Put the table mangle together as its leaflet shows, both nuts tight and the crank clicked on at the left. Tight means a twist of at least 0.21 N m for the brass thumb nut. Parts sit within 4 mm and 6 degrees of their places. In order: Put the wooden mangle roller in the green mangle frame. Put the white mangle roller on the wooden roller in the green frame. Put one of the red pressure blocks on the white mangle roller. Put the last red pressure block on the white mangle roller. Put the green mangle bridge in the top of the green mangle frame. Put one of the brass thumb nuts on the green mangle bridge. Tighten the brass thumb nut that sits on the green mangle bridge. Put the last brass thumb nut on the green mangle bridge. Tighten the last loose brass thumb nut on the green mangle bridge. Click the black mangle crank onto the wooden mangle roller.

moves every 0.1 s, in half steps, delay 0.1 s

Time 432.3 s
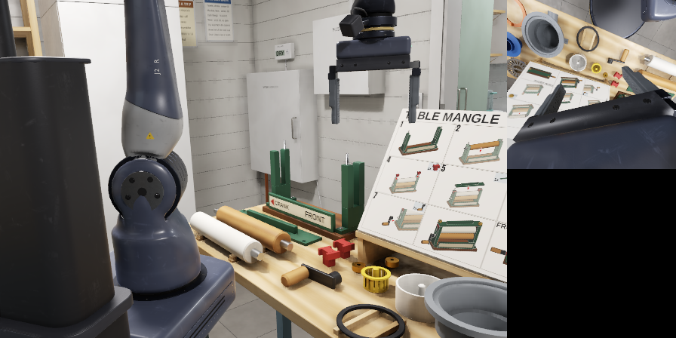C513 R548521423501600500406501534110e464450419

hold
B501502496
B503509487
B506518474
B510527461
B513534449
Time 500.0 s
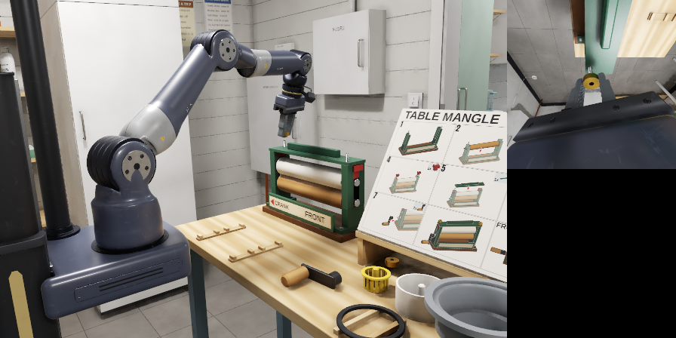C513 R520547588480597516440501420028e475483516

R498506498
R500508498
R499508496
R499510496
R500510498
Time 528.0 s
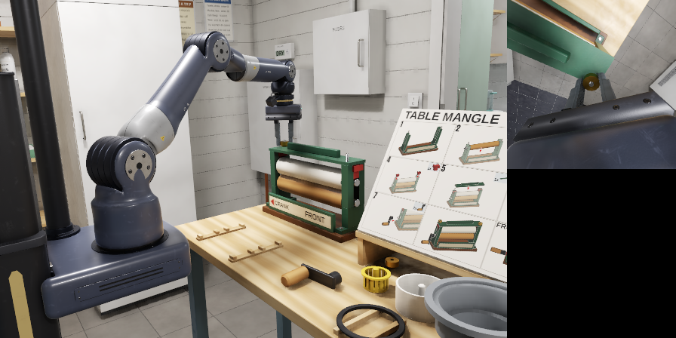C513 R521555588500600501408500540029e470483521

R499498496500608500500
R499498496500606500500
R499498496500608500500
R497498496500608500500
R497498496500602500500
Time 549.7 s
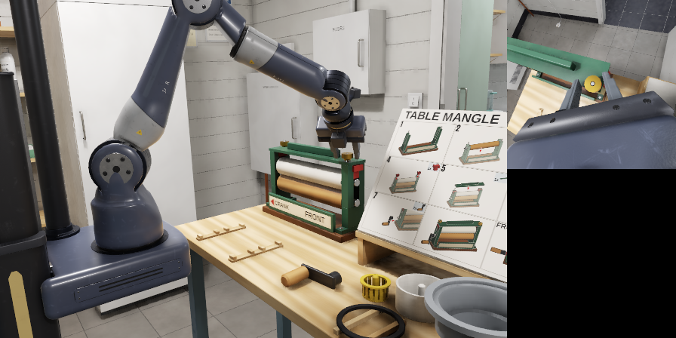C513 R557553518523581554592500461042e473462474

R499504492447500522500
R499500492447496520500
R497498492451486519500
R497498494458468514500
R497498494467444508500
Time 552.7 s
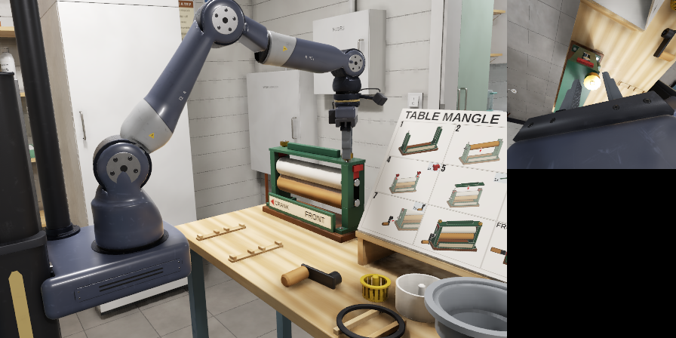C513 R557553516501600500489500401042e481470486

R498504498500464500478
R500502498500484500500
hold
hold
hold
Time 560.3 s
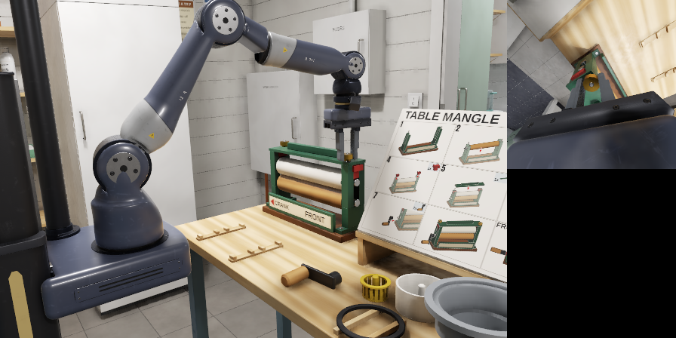C513 R557554516501600500400501501027e482471486

R498498500500620500500
R498498500500616500500
R498498500500618500500
R498498500500618500500
R498498500500618500500
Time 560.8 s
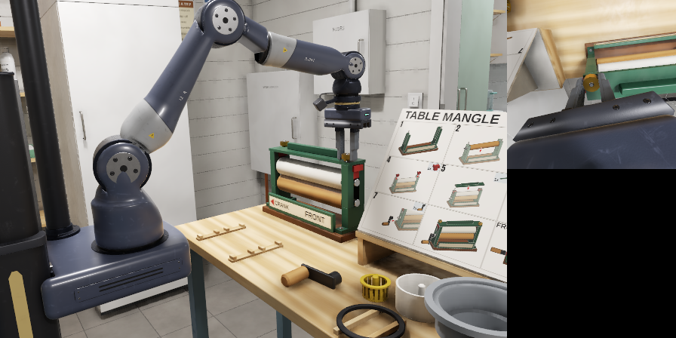C513 R557554516501600500448500586027e482471486

R500498500500616500500
R500498500500616500500
R500498500500618500500
R498498500500618500500
R498498500500618500500
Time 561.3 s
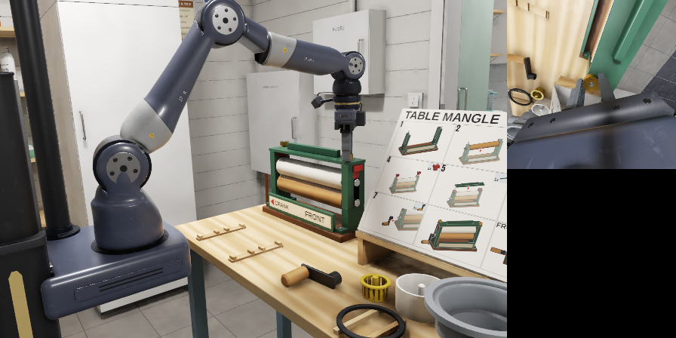C513 R557555516501600500553500585027e482471486

R498498500500616500500
R498498500500616500500
R498498500500620500500
R498498500500618500500
R498498500500618500500
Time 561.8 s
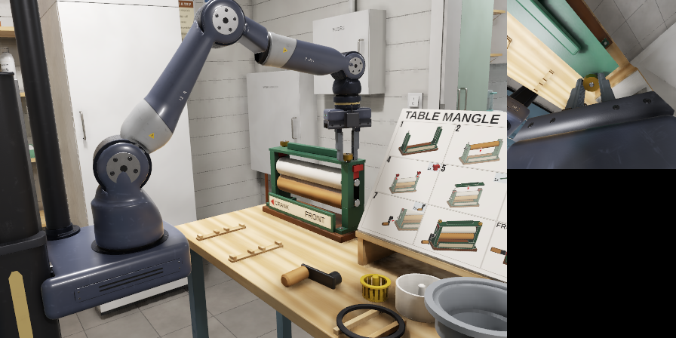C513 R557555516501600500600499490027e482471486

R498498500500618500500
R498498500500608500500
R498498500500568500500
R498498500500526500500
hold
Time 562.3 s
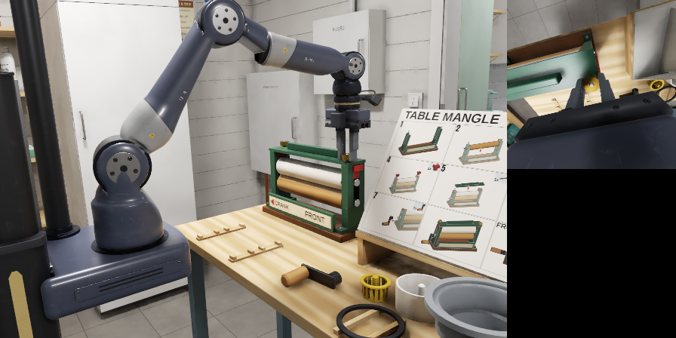C513 R557555516501600500557500418027e482471486

hold
R498498500500492500514
R498498500500480500511
R498498500500442500500
R500500498500402500500
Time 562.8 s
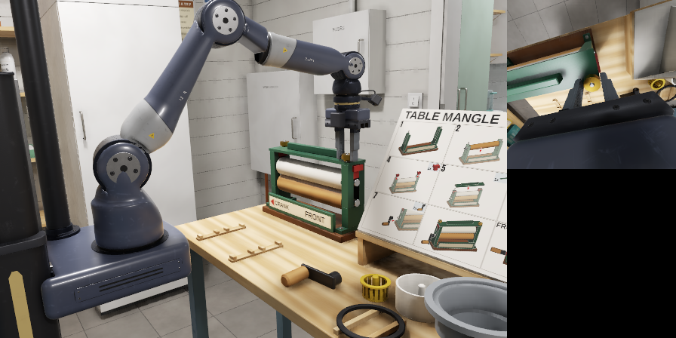C513 R557554516501600500566500425038e482471486

R500500498500384500500
R498498498500382500500
R498498498500384500500
R498498498500382500500
R500498498500384500500
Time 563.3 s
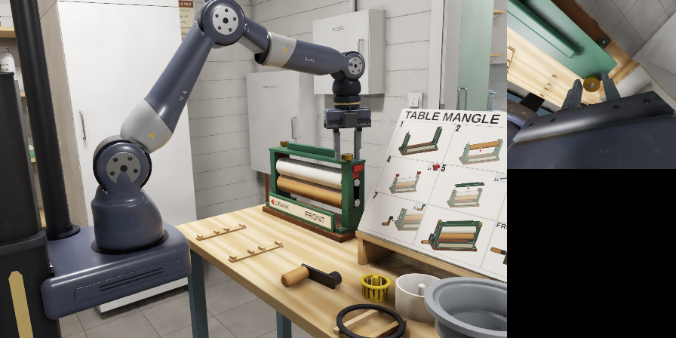C513 R557555516501600500594499533038e482471486

R498498498500382500500
R498500498500382500500
R498500498500382500500
R500498498500382500500
R500498498500384500500
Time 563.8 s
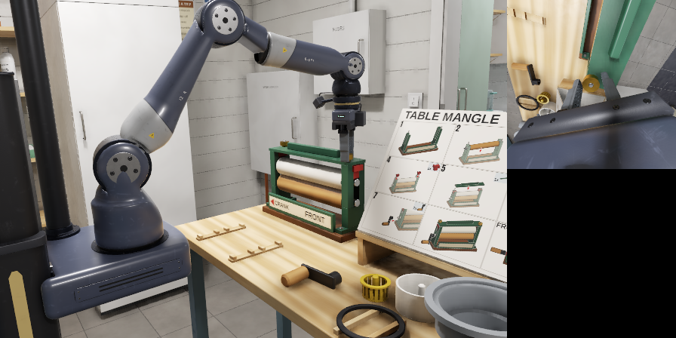C513 R557555516501600500512500599038e481471486

R498498498500382500500
R498498498500384500500
R498498498500382500500
R500500498500382500500
R500500498500382500500
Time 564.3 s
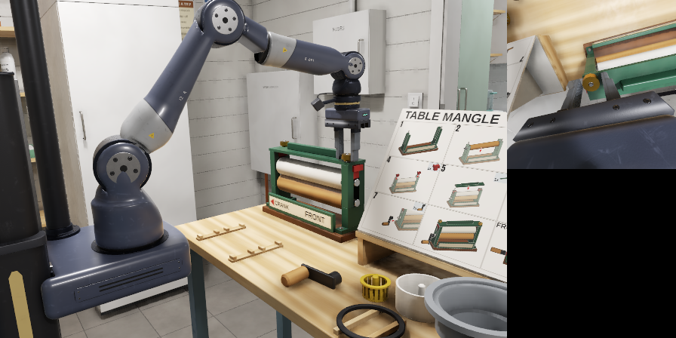C513 R557555516501600501416500555038e482471486

R498498498500382500500
R498498498500384500500
R498498500500382500500
R500498500500384500500
R500498498500382498500
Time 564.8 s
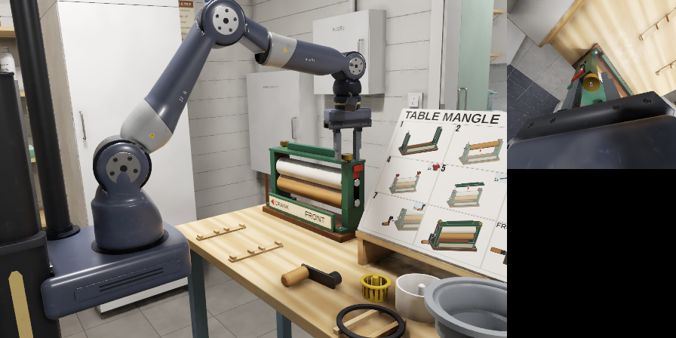C513 R557555516500600500414500449038e482471486

R498498498500382498500
R498498498500382500500
R498500498500384500500
R500500498500392500483
R498498498500436500500
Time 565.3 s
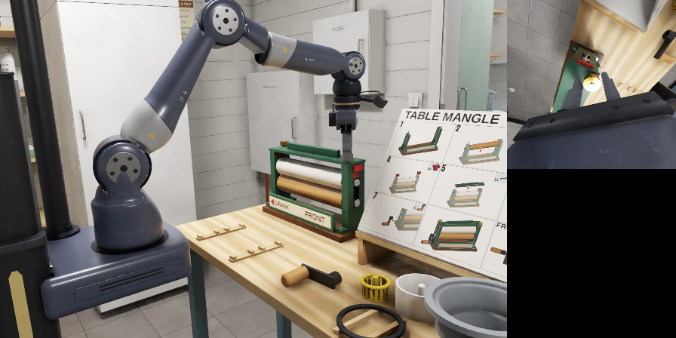C513 R557555516501600500504500400037e482471486

R498498498500494500500
R498498500502554500500
R498498500502596500500
R498498500500614500500
R498498500500618500500
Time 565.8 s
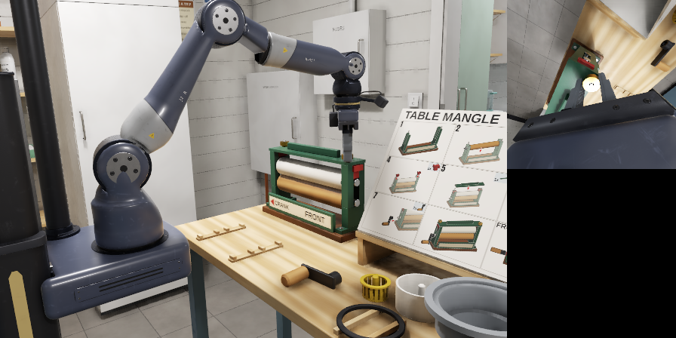C513 R557555516501600500454500411029e482471486

R498498500500618500500
R498498500500618500500
R498498500500616500500
R498498500500616500500
R498498500500618500500
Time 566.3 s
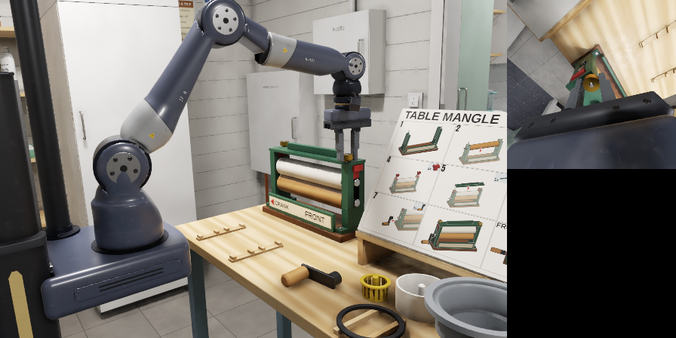C513 R557555516501600500400501502029e482471486

R498498500500618500500
R498498500500618500500
R498498500500618500500
R500498500500618500500
R500498500500618500500
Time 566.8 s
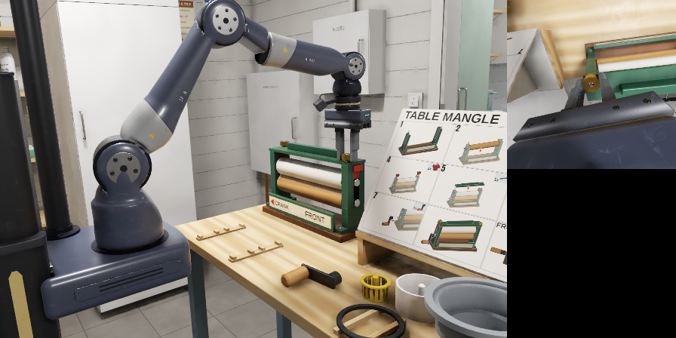C513 R557555516500600500448500585029e482471486

R500498500500618498500
R500498500500616498500
R500498500500616500500
R500498500500618500500
R500498500500618498500
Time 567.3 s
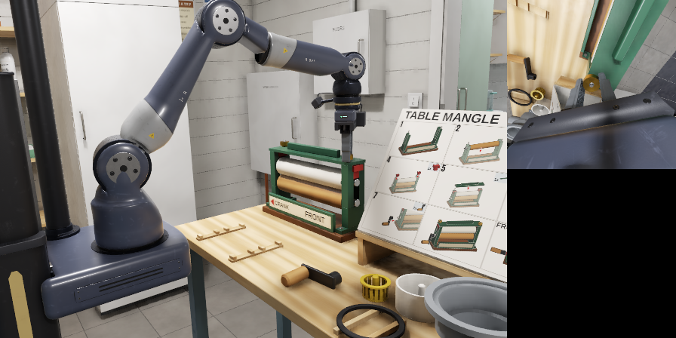C513 R557555516500600500562500578029e482471486

R500498500500618498500
R500498500500616500500
R498498500500618500500
R498498500500618500500
R498498500500618500500
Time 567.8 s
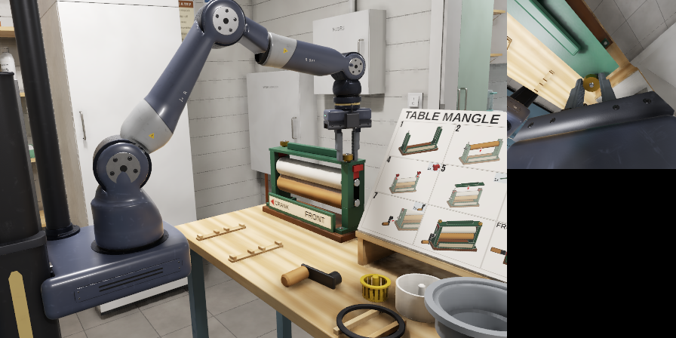C513 R557555516500600500598500479029e482471486

R498498500500618500500
R498498500500610500500
R498498500500568500500
hold
R498498500500504500500
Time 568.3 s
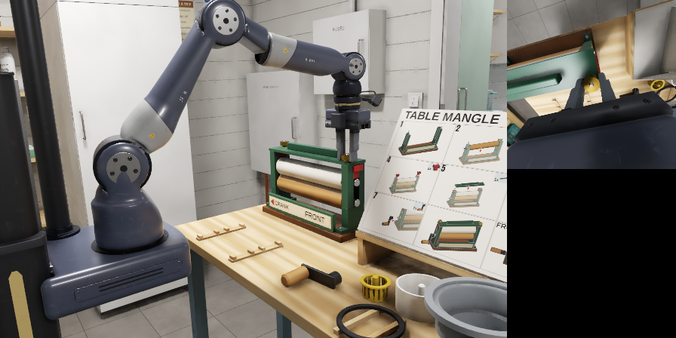C513 R557555516500600500558500418029e482471486

hold
hold
R498498500500492500515
R498498500500480500509
R498498498500442500500
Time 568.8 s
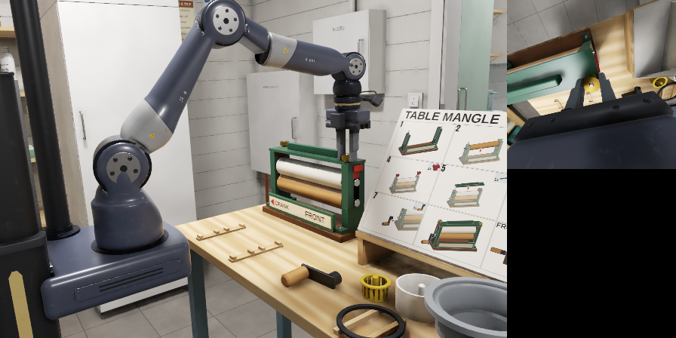C513 R557555516500600500562500422038e482471486

R500498498500404500500
R500498498500386500500
R498500498500382500500
R498498498502382500500
R498498498502384500500
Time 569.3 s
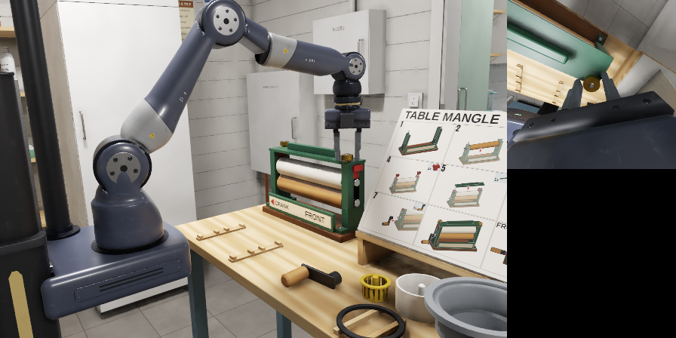C513 R557555516501600500599499512038e482471486

R500498498500384500500
R500498498500382500500
R498500498500382500500
R498500498500382500500
R498498498500382500500
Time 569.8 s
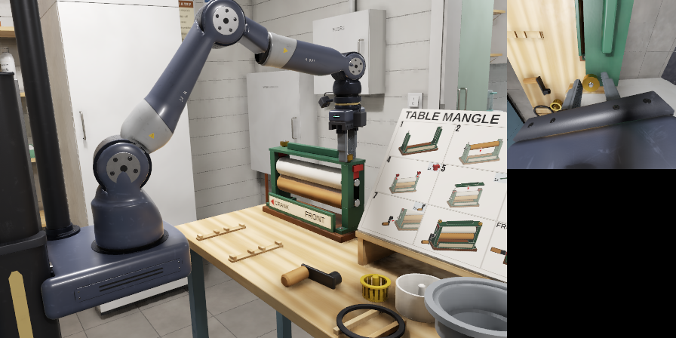C513 R557555516501600500544500590038e482471486

R498498498500382500500
R498498498500382500500
R500498500500382500500
R500498500500382500500
R498500498500382500500
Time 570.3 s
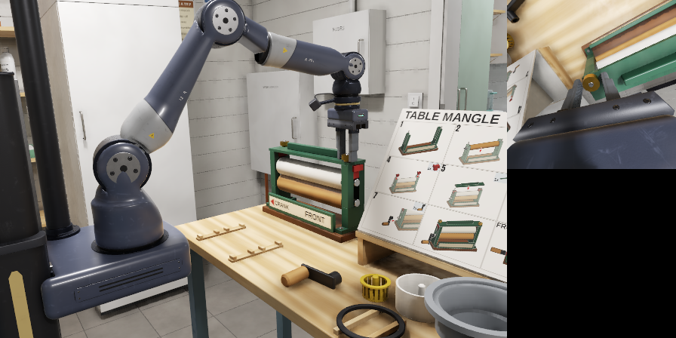C513 R557555516501600500439500579038e482471486

R498500498500382500500
R498498498500384500500
R498498498500382500500
R500498498500382500500
R500498498500382500500
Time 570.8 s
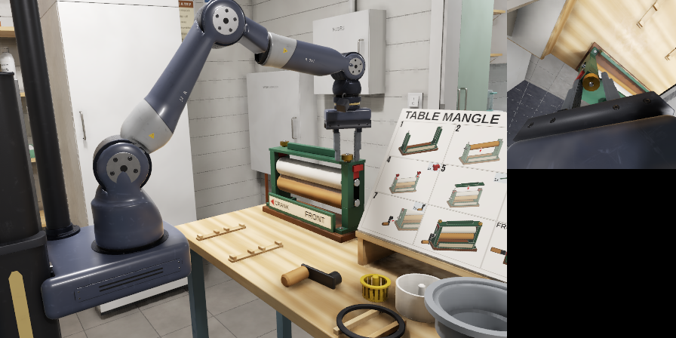C513 R557555516501600500405501470038e482471486

R498498498500382500500
R498498498500382500500
R498498498500384500500
R500500500502384500500
R500500500502392500483
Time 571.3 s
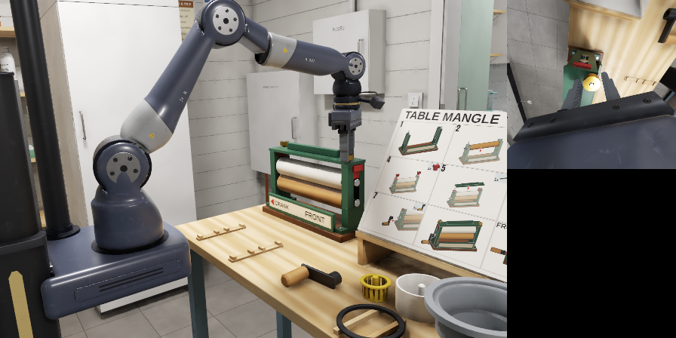C513 R557555516500600500485500401038e482471486

R500498498500438500500
R498498498500494500500
R498498500500552500500
R498498500500596500500
R498498500500614498492
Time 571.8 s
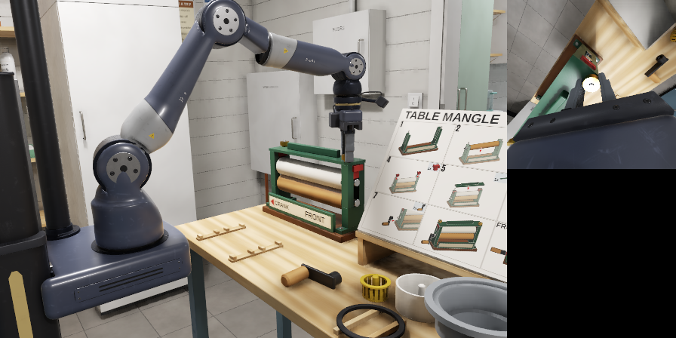C513 R557555516500600500475500403028e482471486

R498498500500618498500
R498498500500620500500
R498498500500620500500
R498498500500618500500
R498498500500620500500
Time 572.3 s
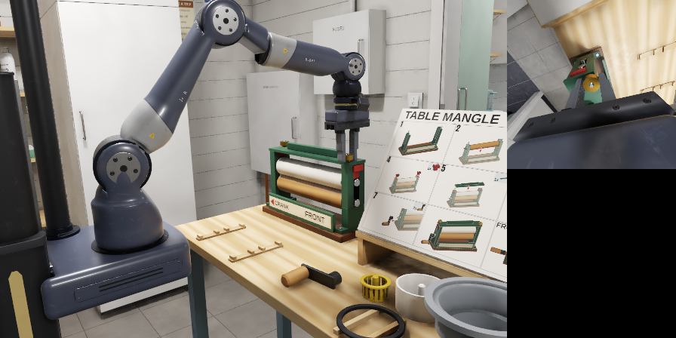C513 R557555516501600500405500469028e482471486

R498498500500620500500
R498498500500620500500
R498498500500620500500
R500498500500618498500
R500498500500618498500
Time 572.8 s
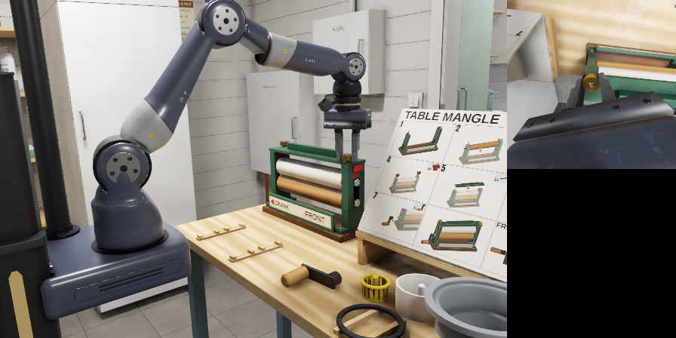C513 R557555516500600500439500579028e482471486

R500498500500618498500
R500498500500616500500
R500498500500618500500
R500498500500620498500
R500498500500618498500
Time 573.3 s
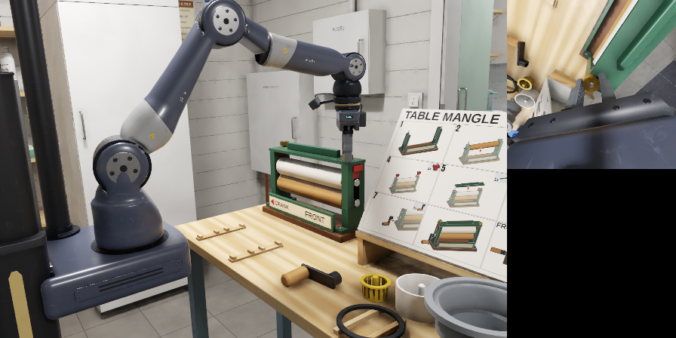C513 R557555516500600500544500590028e482471486

R500498500500618500500
R500498500500618500500
R500498500500616500500
R500498500500618500500
R498498500500618500500
